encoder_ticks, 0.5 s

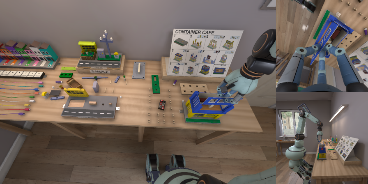R joints 23 -2 118 0 55 -22, 318 -154 1002, -4 -6 -100, 100 -2 -4, 1, tips 0 -12 147, 6 3 146, -6 3 146. Torso joints 214. Base. Camera 45 213 1448, 54 2 -84, 4 -100 0
2313,2030,3390,2049,2677,1797,1,0,-12,147,6,3,146,-6,3,146,214,0,0,2048

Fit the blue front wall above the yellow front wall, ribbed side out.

2303,2035,3404,2033,2655,1815,0,1,1,141,0,-5,141,0,-6,141,214,0,0,2048
